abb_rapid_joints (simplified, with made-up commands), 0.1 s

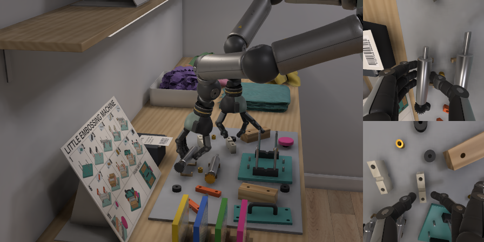R joints 92 22 -127 93 -54 0 -41, 514 -142 71, 0 0 -100, -93 -36 0, 30, tips 0 -25 145, 23 101 130, 0 23 146, -23 103 129. L joints 70 10 -91 64 -67 -27 130, 631 36 63, 25 0 -97, -96 15 -25, 21, tips 0 20 144, 23 -19 146, 0 -19 147, -23 -19 147. Torso joints 879. Base. Camera 337 1568 765, 19 -92 -35, -98 -21 -1
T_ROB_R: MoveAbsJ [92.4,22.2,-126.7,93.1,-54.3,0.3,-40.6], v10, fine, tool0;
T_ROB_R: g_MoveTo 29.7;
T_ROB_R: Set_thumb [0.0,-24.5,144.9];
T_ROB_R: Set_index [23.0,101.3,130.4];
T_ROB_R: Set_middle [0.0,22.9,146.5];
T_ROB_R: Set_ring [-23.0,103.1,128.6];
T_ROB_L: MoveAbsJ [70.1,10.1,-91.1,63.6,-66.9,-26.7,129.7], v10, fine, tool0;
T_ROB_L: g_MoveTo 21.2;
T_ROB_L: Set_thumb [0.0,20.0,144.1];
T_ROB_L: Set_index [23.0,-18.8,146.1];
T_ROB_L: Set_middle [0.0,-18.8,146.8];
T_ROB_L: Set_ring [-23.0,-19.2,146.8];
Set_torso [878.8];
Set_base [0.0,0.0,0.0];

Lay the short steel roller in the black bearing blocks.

T_ROB_R: MoveAbsJ [92.4,22.2,-126.7,93.2,-54.3,0.3,-40.6], v10, fine, tool0;
T_ROB_R: g_MoveTo 30.2;
T_ROB_R: Set_thumb [0.0,-25.3,144.4];
T_ROB_R: Set_index [23.0,103.1,129.5];
T_ROB_R: Set_middle [0.0,23.1,146.5];
T_ROB_R: Set_ring [-23.0,102.5,128.3];
T_ROB_L: MoveAbsJ [74.3,10.8,-93.6,67.2,-69.2,-23.7,118.0], v200, fine, tool0;
T_ROB_L: g_MoveTo 6.7;
T_ROB_L: Set_thumb [0.0,-5.5,131.0];
T_ROB_L: Set_index [23.0,-3.8,141.0];
T_ROB_L: Set_middle [0.0,-2.7,141.3];
T_ROB_L: Set_ring [-23.0,-3.9,141.2];
Set_base [0.1,0.1,0.0];
